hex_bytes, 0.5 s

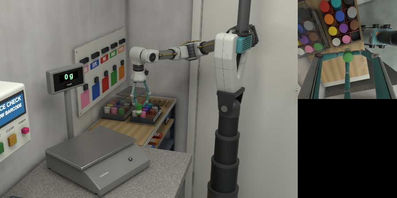R -56 745 1915, -1 100 0, 47 0 -88, 29, tips 0 -18 199, 19 12 199, -20 12 199. Base. Camera 878, 0 35 94, 100 0 0

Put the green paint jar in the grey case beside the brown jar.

AB980187A800800800EAE800800800800800800800800800800800800
